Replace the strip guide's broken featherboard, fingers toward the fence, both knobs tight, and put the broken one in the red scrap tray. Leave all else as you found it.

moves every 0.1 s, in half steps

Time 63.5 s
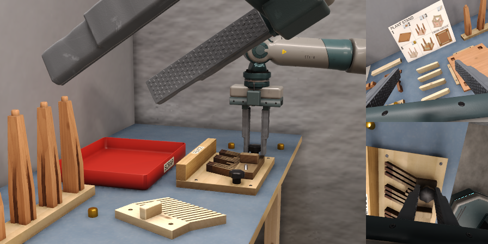C512 R545586568500600500597500477032e630524561 L484511348420555525544524586128e539530268

R504498498500346500500e499498499
R504498498500346500500
R504498498500346500500
R506498500500346500500
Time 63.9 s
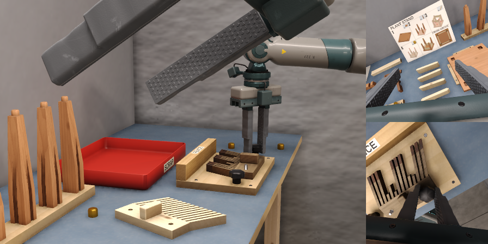C512 R545586568500600500581500558032e630524561 L484511348420555525544524586128e539530268

R506498500500346500500
R506498500500346500500
R506498500500346500500
R507498501501346499500
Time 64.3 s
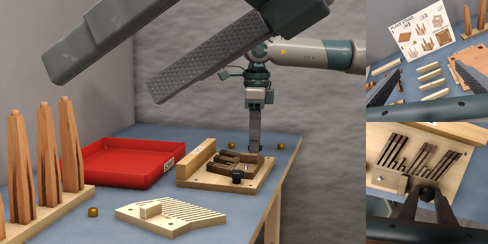C512 R545586567500600500509500600032e630525561 L484511348420555525544524586128e539530268

R507498501501346499500
R507498501500346500500e496498499
R507498501500346500500
R507498501500346500500
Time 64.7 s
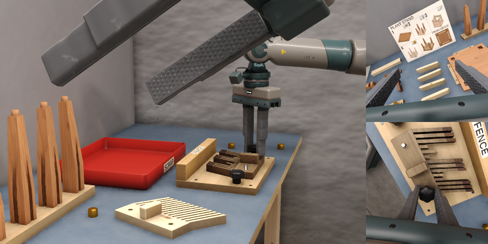C512 R545586567500600500431500573032e630525561 L484511348420555525544524586128e539530268

R507498504500346500500
R507498504500346500500
R506498503501346501500
R506498503501346501500
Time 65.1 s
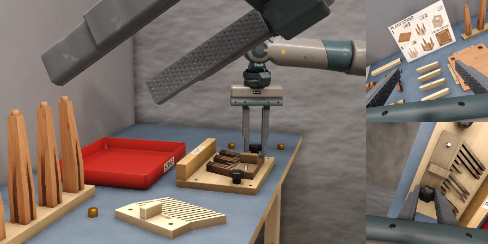C512 R545586567500600500400500496032e630526561 L484511348420555525544524586128e539530268

R504498504500346500500e499496499
R504498504500346500500
R504498504500346500500
R504498504500350500500
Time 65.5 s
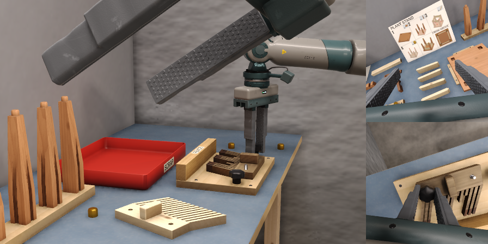C512 R545586567500600500438500422032e630526561 L484511348420555525544524586128e539530268

R503498503500384500500
R503498503500430500512
hold
hold
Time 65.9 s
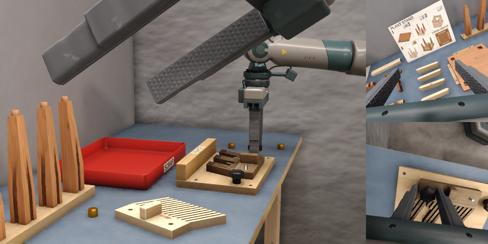C512 R545586568500600500473500404044e630526561 L484511348420555525544524586128e539530268

hold
hold
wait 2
R503498500499548501500
R503498500500596503500
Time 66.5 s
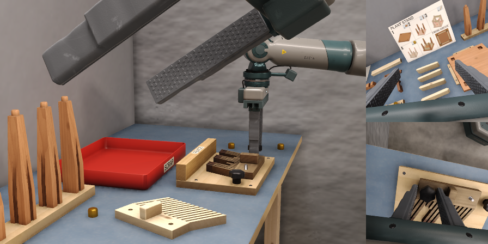C512 R545586567500600500469500405044e630526561 L484511348420555525544524586128e539530268

R503498500500634503500
R503498500500646500500e499494499
R503498500500650500500
R501498501500652500500
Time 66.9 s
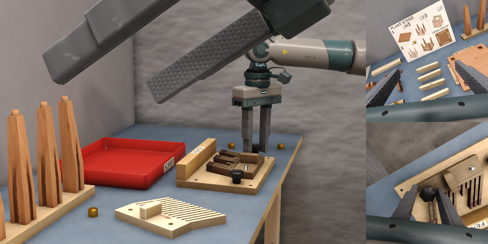C512 R545586567500600500412500452044e630526561 L484511348420555525544524586128e539530268

R503498500500654500500
R503498500500654500500
R503498500500654500500
R503498500500652500500
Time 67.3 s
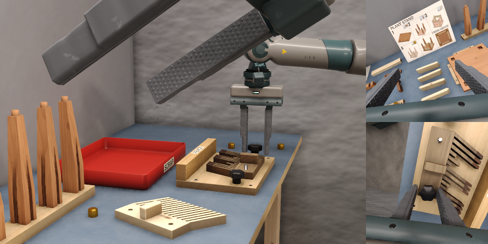C512 R545585568500600500406500535044e630525561 L484511348420555525544524586128e539530268

R501498499500652500500
R501500499501652501500e499494499
R501500499501652501500
R503498500501654501500
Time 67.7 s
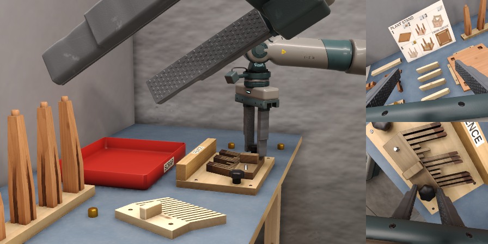C512 R545586567501600500464500593044e630525561 L484511348420555525544524586128e539530268

R503498500500654500500
R503498500500654500500
R501498501500652500500
R501498499501652501500
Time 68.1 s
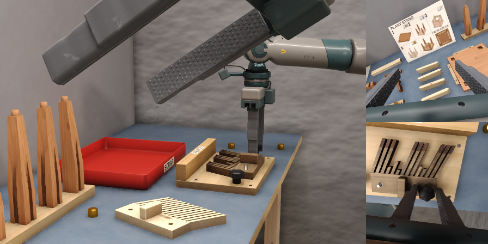C512 R545586567501600500547500588044e629525561 L484511348420555525544524586128e539530268

R501498499501652501500e496494499
R503498500501652501500
R503498500500654500500
R503498500500654500500
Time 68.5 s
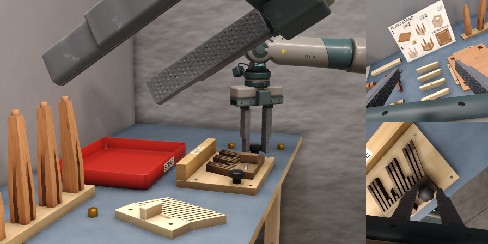C512 R545586567500600500597500524044e630524561 L484511348420555525544524586128e539530268

R501498501500648500500
R500498500500610500500
R501498499500564500460
R501498499500526500460
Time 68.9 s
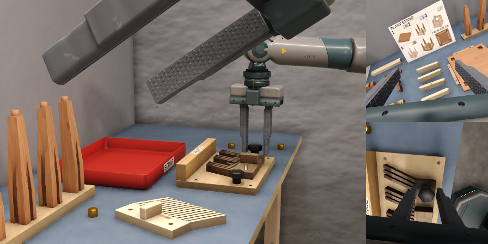C512 R545585568500600500591500458033e630524561 L484511348420555525544524586128e539530268

R504500498500508500467
hold
hold
hold
R504498498500452500500
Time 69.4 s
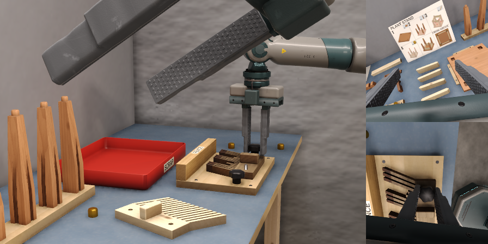C512 R545585568500600500589500455032e630524561 L484511348420555525544524586128e539530268

R504498498500406500500
R504498498500368500500e493498499
R504498498500352500500
R504498498500346500500
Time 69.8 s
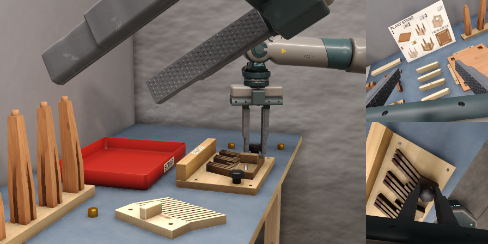C512 R545585568500600500599500512032e630524561 L484511348420555525544524586128e539530268

R504498498500344500500
R506496500500344500500
R507496498500344500500
R507496498500346500500
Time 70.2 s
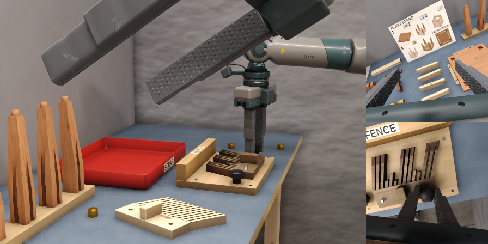C512 R545585567500600500556500583032e629525561 L484511348420555525544524586128e539530268

R507496498500346500500
R507496501499346499500e499500499
R507496501499344499500
R507494501500344500500
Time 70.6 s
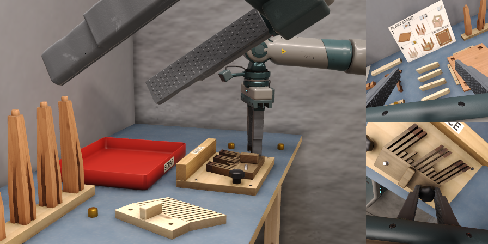C512 R545585567500600500476500597032e630525561 L484511348420555525544524586128e539530268

R507494501500344500500
R509494503500346500500
R507494504501346499500
R507494504501346499500e496496499
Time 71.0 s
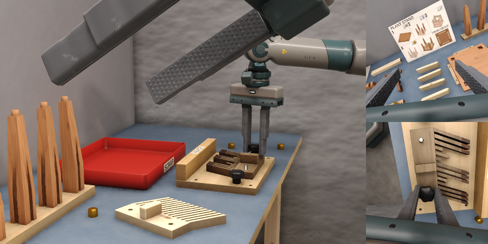C512 R545585567499600500411499546032e630526561 L484511348420555525544524586128e539530268

R507494504501346499500
R506494503501344499500
R504492504501344499500
R504492504501344499500
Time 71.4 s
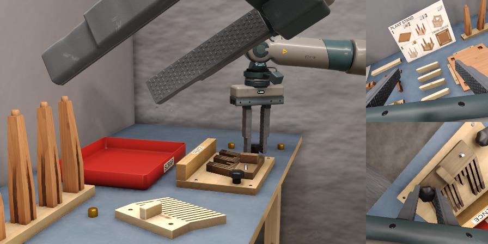C512 R545585567500600500407499463032e630526561 L484511348420555525544524586128e539530268

R504492504500346500500
R504496504500352500500
R503498503500390500500
R503500503500436500500
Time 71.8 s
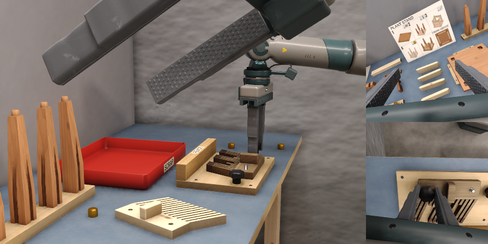C512 R545584567500600499462499407032e630526561 L484511348420555525544524586128e539530268

hold
hold
hold
hold
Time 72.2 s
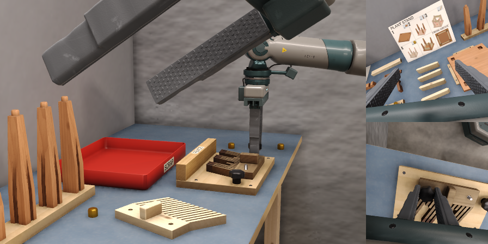C512 R545584567500600499473499404032e630526561 L484511348420555525544524586128e539530268

R503488503503538500500
R503478506503576500500e494482497
R505474518503606500500
R507478534501618501500
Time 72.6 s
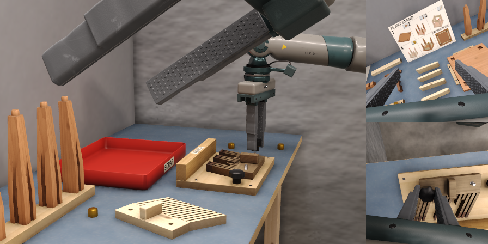C512 R545582569500600500439500421032e630524561 L484511348420555525544524586128e539530268

R510488548499622501500
R512496558500624500500
R514504562500624500500
R512512558500622500500
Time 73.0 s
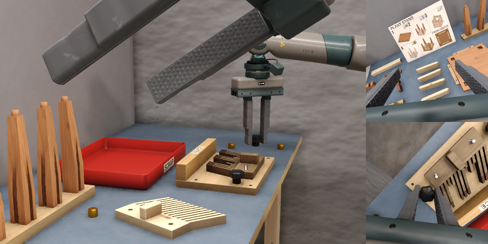C512 R547582578500600500402500478032e630524561 L484511348420555525544524586128e539530268

R509530544501618501500
R505546527501608501500
R505550513501580501500
R503542506501548501500
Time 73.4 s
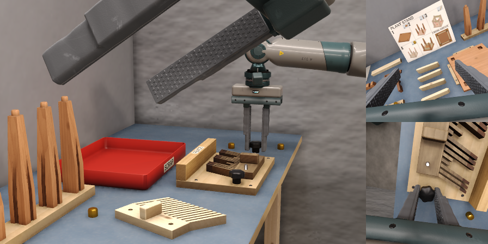C512 R548588582500600500406500533032e630527561 L484511348420555525544524586128e539530268

R504526501500522500500
R503512500500510500516
hold
hold
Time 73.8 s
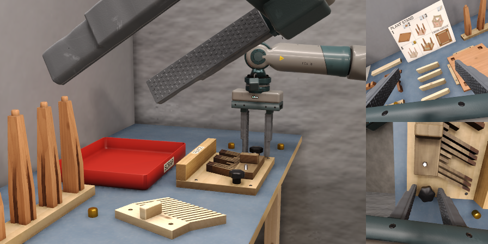C512 R548591582500600500408500539048e630529561 L484511348420555525544524586128e539530268

hold
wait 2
R501470499500506500500
R500440497500518503500
R497412486502540513500e521458503
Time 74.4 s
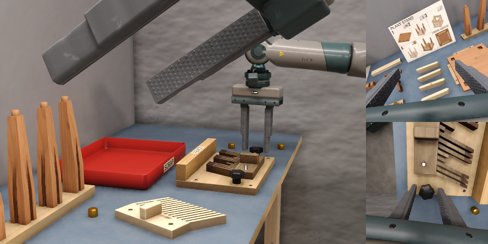C512 R547586582499600500410499544048e630527561 L484511348420555525544524586128e539530268

R496404472504562525500
R494424454503580541500
R492450441502590554500
R491472434495592564500
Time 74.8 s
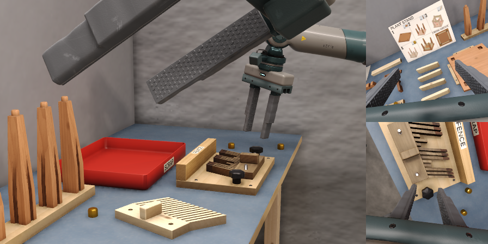C512 R546575575479597508439480577048e642523564 L484511348420555525544524586128e539530268

R489484430488592568500
R489486430481586573497
R490486428474580572500
R490486431470574573500
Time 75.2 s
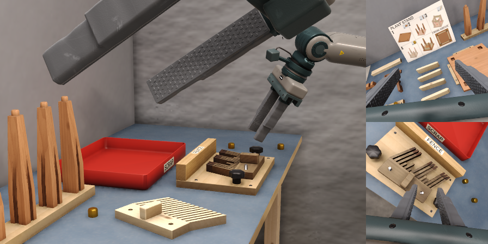C512 R544573565449584518492474596045e659528566 L484511348420555525544524586128e539530268

R486496433466568572500
R482510437463562572500
R478534453468546558500
R475556474479526538500e508546497
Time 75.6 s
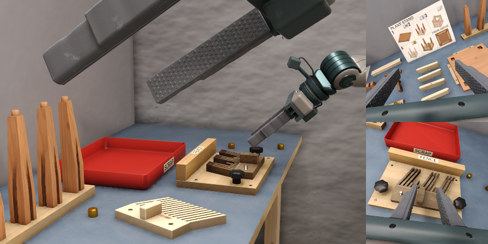C512 R541575556429566525530495595045e669536566 L484511348420555525544524586128e539530268

R474564492488512519500
R476560499
R485540502
R493522502500500500460
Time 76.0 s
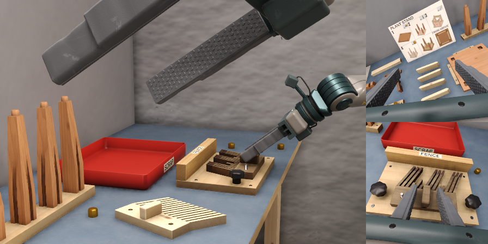C512 R537584556426563525533500594042e668542565 L484511348420555525544524586128e539530268

R499508501500500500460
R501502501500500500473
hold
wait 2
R501476501
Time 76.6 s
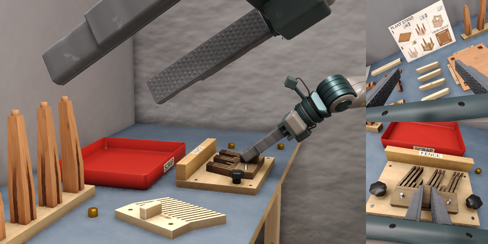C512 R537585556426563525533500595017e667542565 L484511348420555525544524586128e539530268

R501450501
R499420501
R493408502
R463420504e459468503
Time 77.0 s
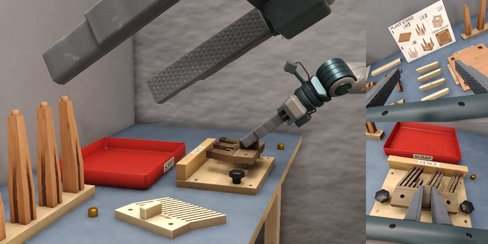C512 R536574556427563525533500594017e667539566 L484511348420555525544524586128e539530268

R428442507
R394466508
R373484510
R362492511
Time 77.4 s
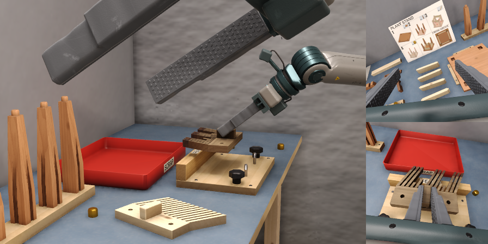C512 R519569558427564525533500595017e652536566 L484511348420555525544524586128e539530268

R358496512e366500477
R358498512
R358500512
R358500512
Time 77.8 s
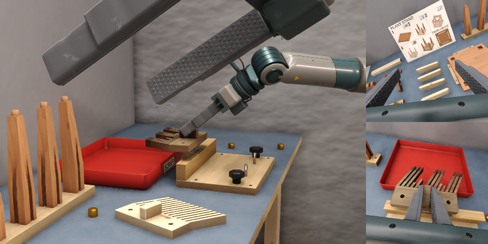C512 R496569560427564525533501595017e631536561 L484511348420555525544524586128e539530268

R358500512
R363502512
R374508512e383500438
R411524507
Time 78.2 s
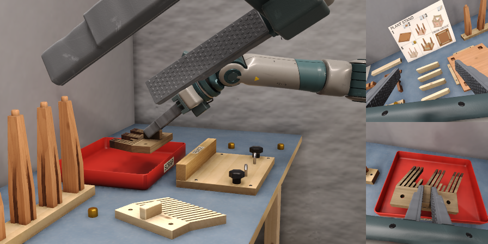C512 R474571562427564525532501595017e610537553 L484511348420555525544524586128e539530268

R449538505
R480534504
hold
hold
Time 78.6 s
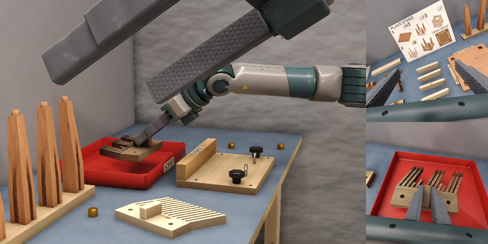C512 R470576563427563525533500594017e604539549 L484511348420555525544524586128e539530268

hold
hold
hold
R503518500
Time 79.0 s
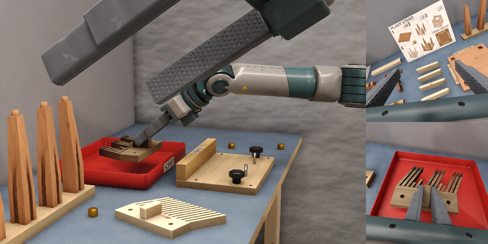C512 R469576562427563525533500594017e604539549 L484511348420555525544524586128e539530268

R504538498
R504554498501498501500
R503556500
R504548501
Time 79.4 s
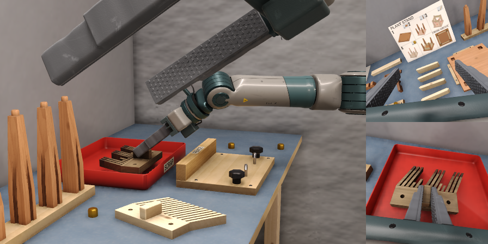C512 R469584562426563525532500595017e605543549 L484511348420555525544524586128e539530268

R504538501
R503520500
R503510500500500500533
hold
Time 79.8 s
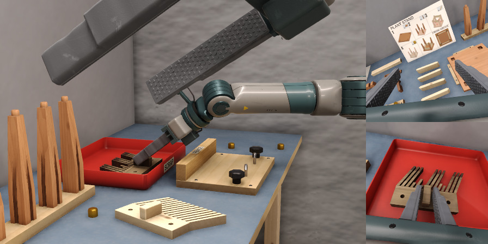C512 R470588562426562525532500595041e605546548 L484511348420555525544524586128e539530268

hold
hold
hold
hold
R510470498
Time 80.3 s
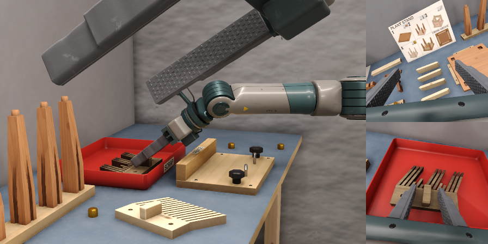C512 R470589562426563525532500595050e605546548 L484511348420555525544524586128e539530268

R515442495
R524406489497504500500e510452512
R527392476490508499500e509438511
R528402452474520495500e494440500
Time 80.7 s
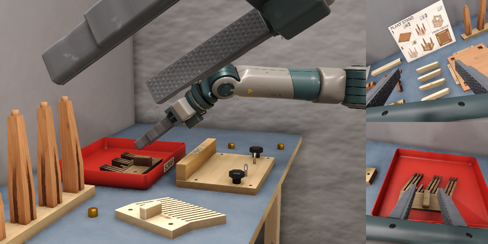C512 R473575560427563525535502594050e607540550 L484511348420555525544524586128e539530268

R527428424457534490500
R523462393440550485500
R521488372429566480503
R519502359426576477500
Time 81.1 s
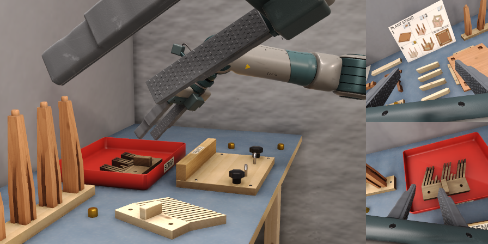C512 R476569543439576521560527576053e601533547 L484511348420555525544524586128e539530268

R519506354428584474500
R522508351433588473500
R523508349437592471500
R523508352442596468500
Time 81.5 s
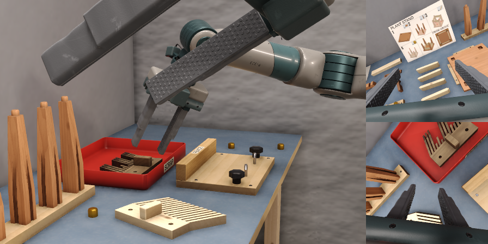C512 R479570520460590514590536525053e587531535 L484511348420555525544524586128e539530268

R523506352449598466500
R523504352456600465503
R523504352463602463500
R523506358470600461500
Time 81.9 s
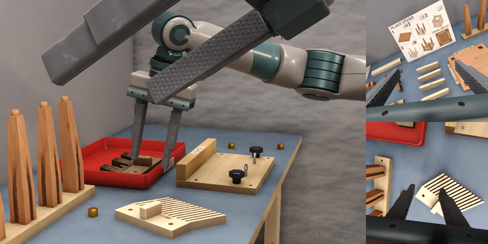C512 R481572496484599506592517466056e573528518 L484511348420555525544524586128e539530268

R522512370476590464500
R518528407486566474500
R511540447492538485500
R508536480
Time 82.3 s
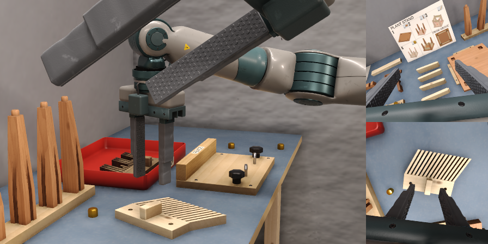C512 R483576481500600500576501435056e564528503 L484511348420555525544524586128e539529268

hold
hold
hold
hold
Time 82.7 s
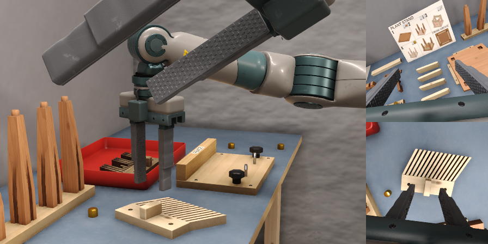C512 R484578481500600500575500434056e564530502 L484511348420555525544524586128e539529268

R504516498500500500492
R506536497500500500490
R506556497
R506564497
